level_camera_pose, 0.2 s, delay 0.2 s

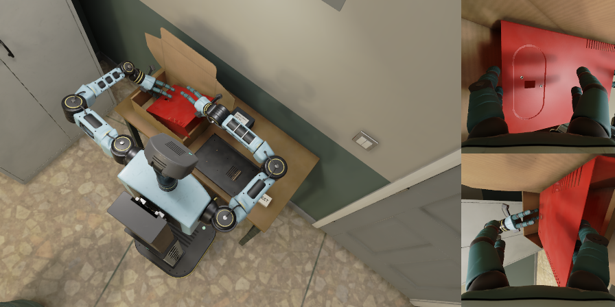R -45 1241 761, -51 60 62, 51 78 -35, 112, tips 19 -66 131, 19 66 131, -19 67 131, -19 -66 131. L -192 1366 876, 77 62 -14, 54 -75 -38, 112, tips 19 66 131, 19 -66 131, -19 -69 130, -19 66 131. Base. Camera 1486, 9 92 38, 99 -10 0
R489810440449560562551578465112t500500500i500500500m500500500r500500500 L452842469577562486554425462112t500500500i500500500m500500500r500500500 B500500500

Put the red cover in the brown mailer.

R481815446449560562551579465112i500498500m500498501 L449831471565576494562443446112m500502500r500500499
